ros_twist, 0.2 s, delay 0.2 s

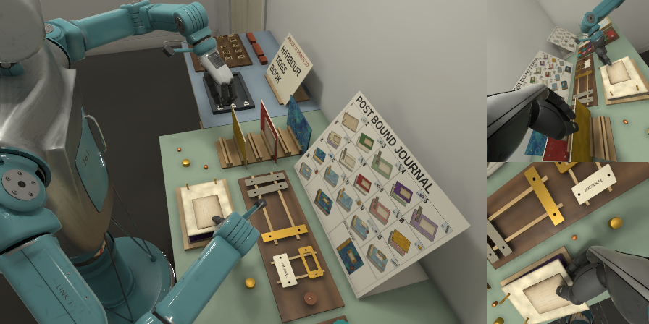R 418 -180 53, -24 88 -40, 13 -38 -91, 13, tips 16 33 124, 20 62 125, 5 60 125. L 493 111 208, 0 0 -100, -57 82 0, 6, tips 15 -36 125, 21 -57 125, 4 -57 125. Base. Camera 368 -622 781, 17 65 -74, 97 -25 1

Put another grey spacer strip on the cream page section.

right_twist: {linear: {x: 0.018, y: -0.063, z: 0.000}, angular: {x: 0.00, y: 0.00, z: 0.00}}
right_gripper: {position: 0.014}
right_thumb: {thumb_x: 0.000, thumb_y: 0.000, thumb_z: 0.000}
right_index: {index_x: 0.000, index_y: 0.000, index_z: 0.000}
right_middle: {middle_x: 0.000, middle_y: 0.000, middle_z: 0.000}
left_twist: {linear: {x: 0.000, y: 0.000, z: 0.000}, angular: {x: 0.00, y: 0.00, z: 0.00}}
left_gripper: {position: 0.006}
left_thumb: {thumb_x: 0.000, thumb_y: 0.000, thumb_z: 0.000}
left_index: {index_x: 0.000, index_y: 0.000, index_z: 0.000}
left_middle: {middle_x: 0.000, middle_y: 0.000, middle_z: 0.000}
cmd_vel: {linear: {x: 0.000, y: 0.000}, angular: {z: 0.00}}
